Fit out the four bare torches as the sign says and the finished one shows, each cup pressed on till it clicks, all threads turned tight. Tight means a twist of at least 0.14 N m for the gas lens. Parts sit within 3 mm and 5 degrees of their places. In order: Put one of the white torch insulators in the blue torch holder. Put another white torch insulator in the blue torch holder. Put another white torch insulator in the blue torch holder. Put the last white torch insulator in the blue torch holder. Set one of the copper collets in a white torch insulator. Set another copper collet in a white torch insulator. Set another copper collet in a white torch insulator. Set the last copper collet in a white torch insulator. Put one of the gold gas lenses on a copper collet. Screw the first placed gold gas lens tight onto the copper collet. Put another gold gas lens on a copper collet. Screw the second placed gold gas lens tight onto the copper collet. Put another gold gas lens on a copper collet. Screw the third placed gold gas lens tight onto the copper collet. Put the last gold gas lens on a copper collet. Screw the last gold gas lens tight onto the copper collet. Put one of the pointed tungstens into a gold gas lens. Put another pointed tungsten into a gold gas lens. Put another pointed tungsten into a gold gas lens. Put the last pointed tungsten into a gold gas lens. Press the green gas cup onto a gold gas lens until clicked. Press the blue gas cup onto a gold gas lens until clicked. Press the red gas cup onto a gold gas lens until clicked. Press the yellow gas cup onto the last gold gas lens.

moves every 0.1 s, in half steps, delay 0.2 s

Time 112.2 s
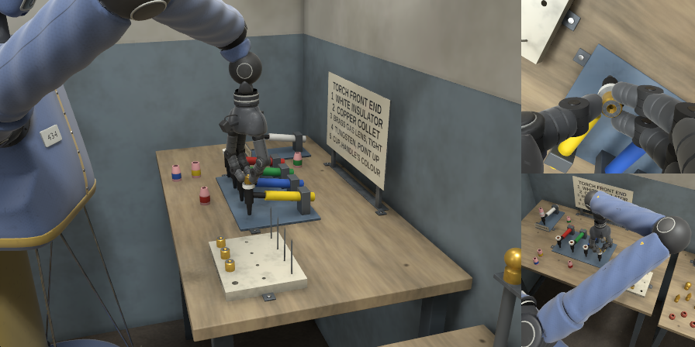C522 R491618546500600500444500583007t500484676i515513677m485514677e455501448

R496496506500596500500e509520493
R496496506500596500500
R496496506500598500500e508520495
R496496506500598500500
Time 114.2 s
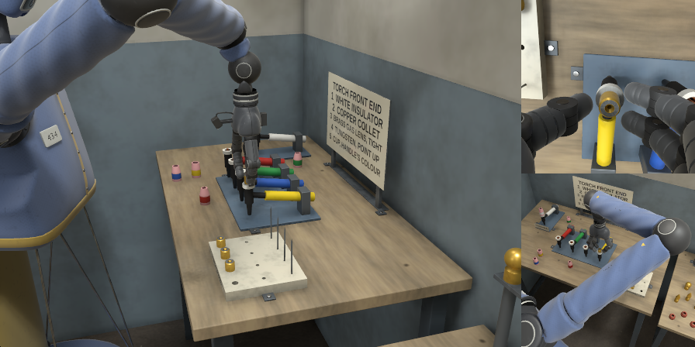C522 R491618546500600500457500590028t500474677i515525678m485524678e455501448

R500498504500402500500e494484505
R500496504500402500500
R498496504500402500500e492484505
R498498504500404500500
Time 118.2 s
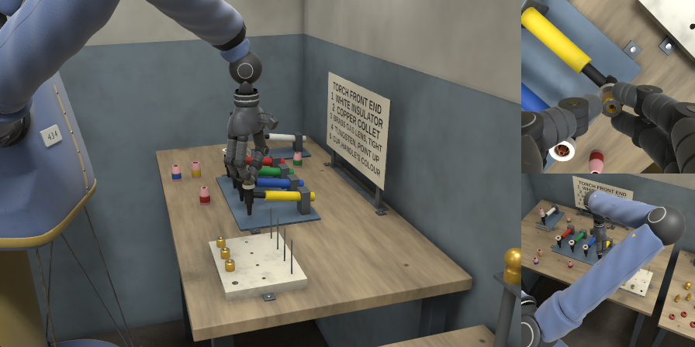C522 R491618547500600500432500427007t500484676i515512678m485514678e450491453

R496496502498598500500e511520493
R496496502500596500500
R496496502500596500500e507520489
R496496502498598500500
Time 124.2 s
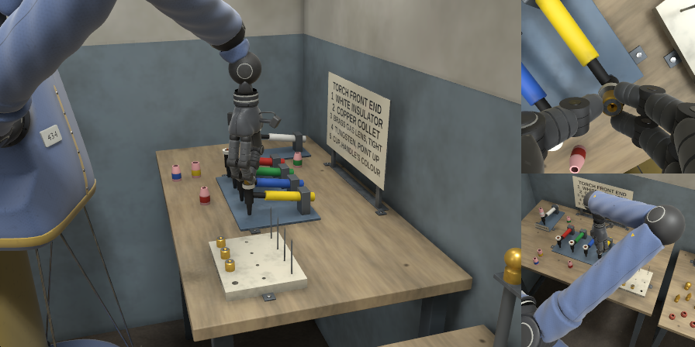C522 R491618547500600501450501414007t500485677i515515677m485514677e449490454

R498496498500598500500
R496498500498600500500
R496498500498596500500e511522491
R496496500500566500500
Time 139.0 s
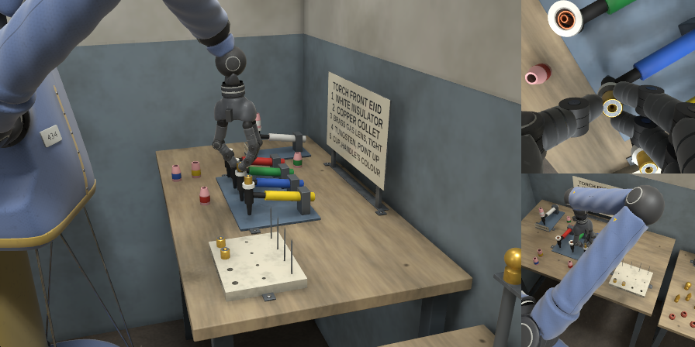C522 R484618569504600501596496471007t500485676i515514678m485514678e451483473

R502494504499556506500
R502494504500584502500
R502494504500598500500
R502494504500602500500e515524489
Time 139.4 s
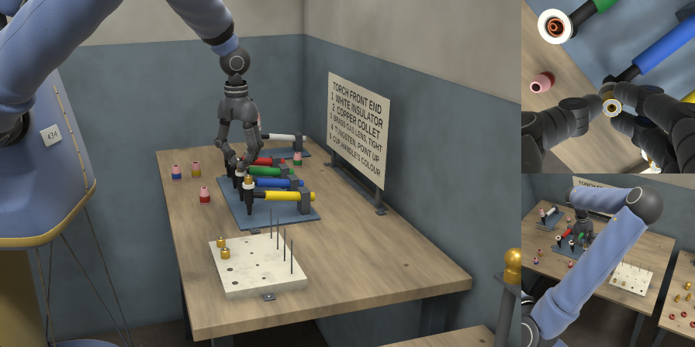C522 R484617569500600500583500444007t500484676i515514678m485514678e454486473

R502496502498602500500
R500494502498602498500
R500494502500600498500
R500496502500600500500e513524489
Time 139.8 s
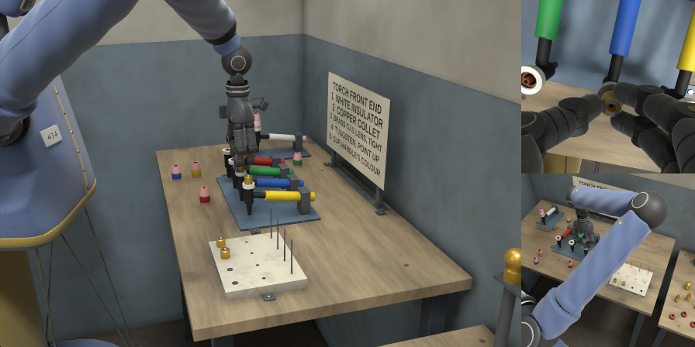C522 R484617569499600500532500405007t500484676i515514678m485513678e456489471

R500496500498600500500
R500496502498600500500
R500496500500600500500e513526489
R498496500500600500500
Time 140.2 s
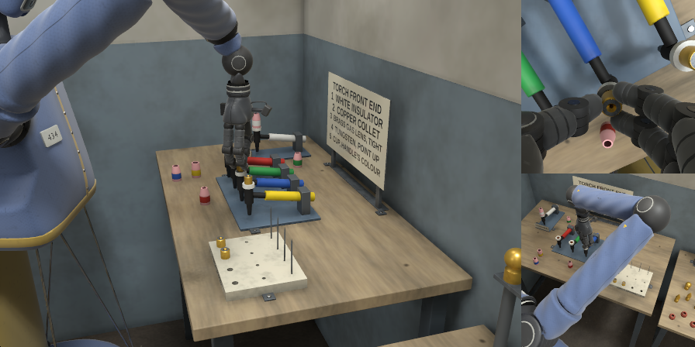C522 R485617569500600500459500409007t500484676i515514678m485513678e459494469

R498496500498602500500
R498496500498602500500i500489495m500492497e513522491
R498496500498600500500
R496496500500598500500
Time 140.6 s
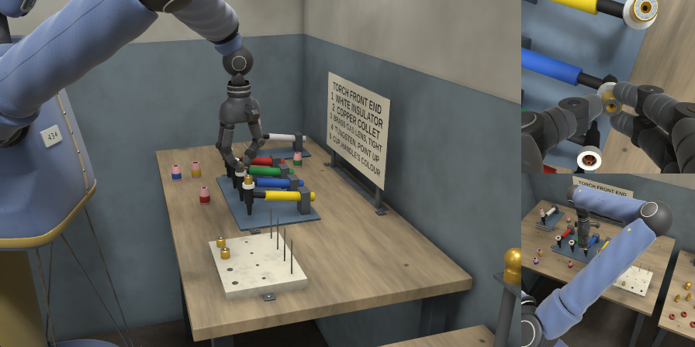C522 R485617569500600500408500461007t500484676i515514678m485513677e462500466

R496496500500596500500e509522491
R496496502500596500500
R496496502498596500500
R496496502498596500500e508518497
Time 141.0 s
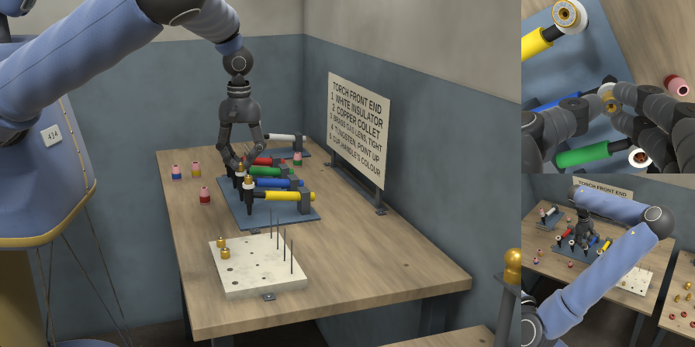C522 R485617568500600501405500532007t500484676i515513678m485513678e464504464

R496496502500596500500
R496496502500594500500
R496496504500592500500e506514497
R496496504498592500500e492480505
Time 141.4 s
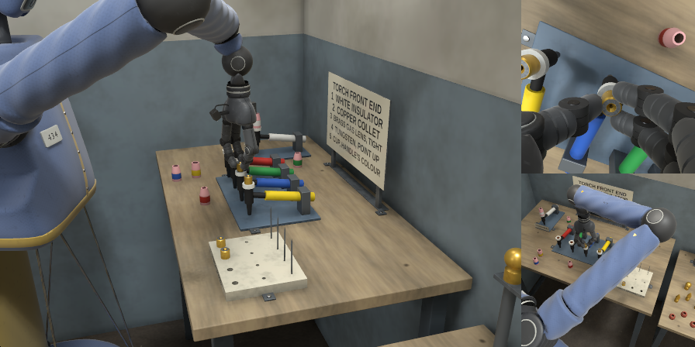C522 R485617568500600501457500590007t500484676i515513678m485513678e466509463

R496496504498592500500e490478505
R496494506500592500500
R496496504500594500500e509518493
R496496504500594500500t500511495i500492497m500494498
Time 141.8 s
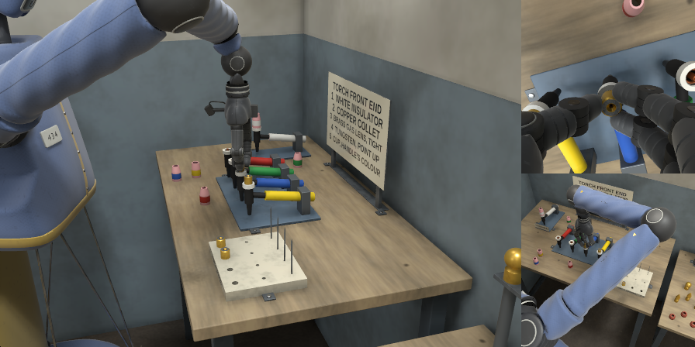C522 R485617568500600500515500599007t500484676i515513678m485513678e465507464

R496496506500596498500t500504498i500497499m500498499e508518497
R497496506500594498500t500499500i500501500m500501500
R498496504500538500500t500498500i500502500m500502500
R500496502500462500500t500497500i500503500m500503500e496496498
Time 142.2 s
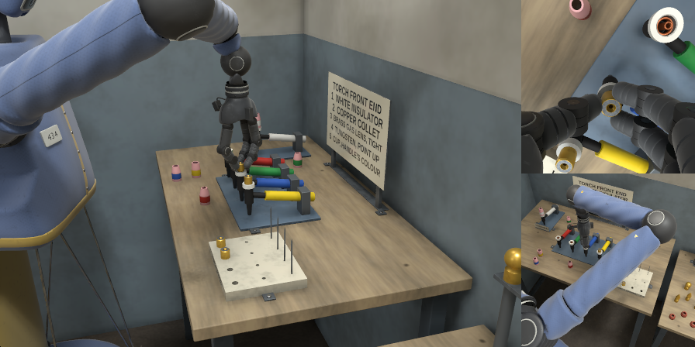C522 R484617568500600500581500559008t500483676i515513678m485514678e467511463

R500496502500416500500t500496500i500504500m500504500
R498498502500402500500t500492500i500510500m500510500e492484499
R500498500500402500500i500508500m500508500
R500498500500402500500t500496500
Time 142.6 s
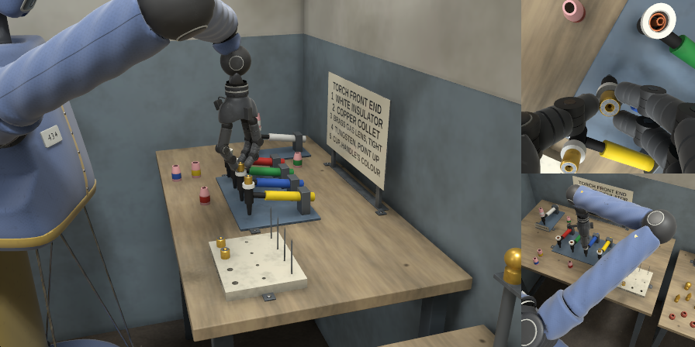C522 R484617568500600500568500573014t500479677i515516678m485516678e466509464

R500498500500402500500e492484501
R500498502500402500500
R500496504500402500500e492482505
R500498502500402500500
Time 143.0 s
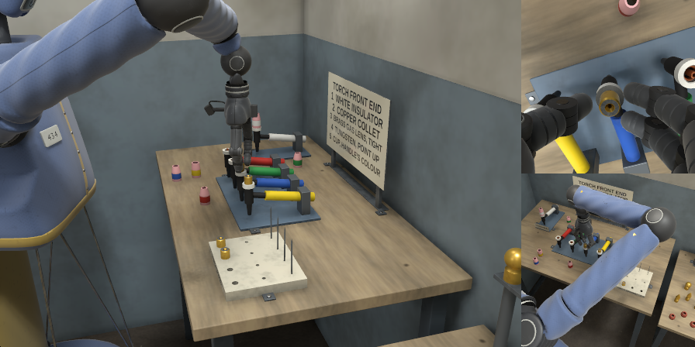C522 R485617568500600500502500600028t500473677i515524678m485524678e464506464

R500498502500402500500e490482505
R500498504500402500500
R500496504500402500500
R500498504500402500500e491482507
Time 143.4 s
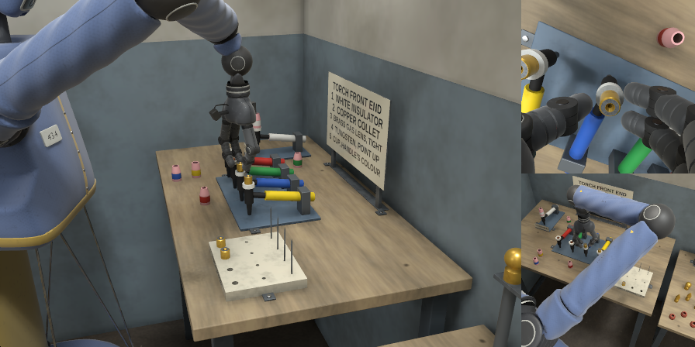C522 R485617568500600500428500570028t500473677i515524678m485524678e462500466

R500498504500404500500
R498496504500404500500e489480509
R498498504500402500500
R498498504500402500500e489480509
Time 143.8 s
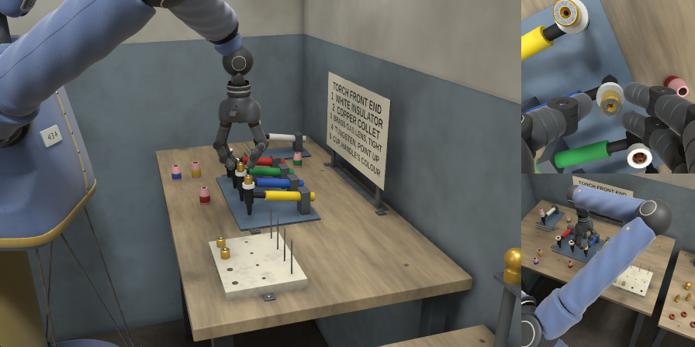C522 R485617568500600500401500514028t500473677i515524678m485524678e460497468

R498498504500402500500
R496496504500402500500e487478509
R496498504500402500500
R496496504502402500500e487480509
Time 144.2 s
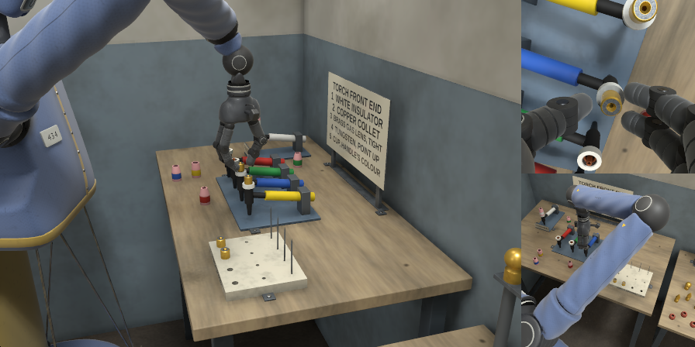C522 R485617569500600500417500444028t500473677i515524678m485524678e458492470

R496498502500402500500
R498496502500402500500
R496498502500404500500e487480511
R496498502502404500500t500506500i500495500m500495500
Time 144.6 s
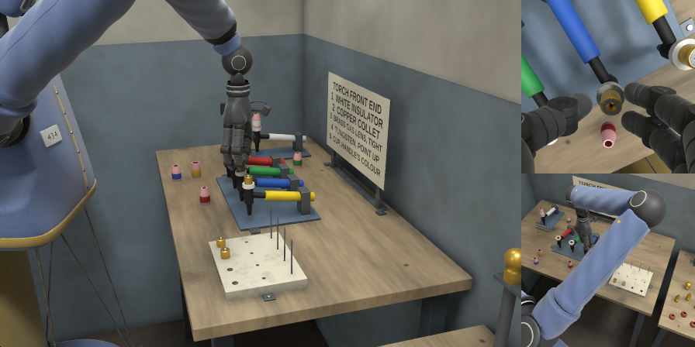C522 R485617569500600500475500403028t500473677i515524678m485524678e454487473

R496498502500402500500e483478511
R496498500500402500500
R496496502500402500500t500506500i500495500m500495500e485478515
R498496500500402500500t500505500i500495500m500495500
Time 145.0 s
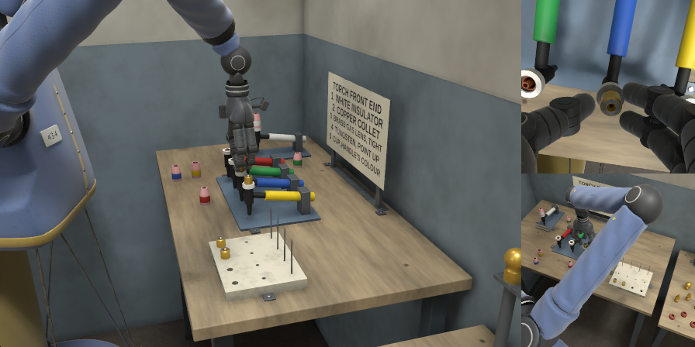C522 R484617569500600500545500411021t500477677i515521678m485521678e451482475

R498498500500402500500t500506500i500495500m500495500e485478515
R498498500500404502500t500501500i500495500m500495500
R498498500500424500500i500495500m500499500
R500498500500462500500t500504498i500498499m500498499
